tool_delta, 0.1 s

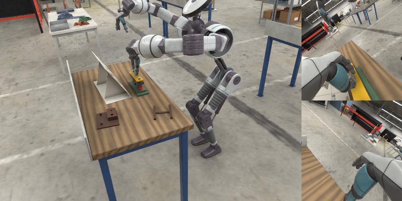R -302 561 2178, 0 100 -1, -64 1 77, 119, tips 21 -14 152, 30 130 154, 6 130 155. L -167 745 1667, 0 100 -1, 28 -1 -96, 20, tips 21 -43 153, 34 -83 155, 9 -83 155. Base. Camera 894, -4 52 85, 100 8 0

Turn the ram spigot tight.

R500500500t500500500i500500500m500500500 L501500501500501547496t501497499i500503500m500504499 B500500500
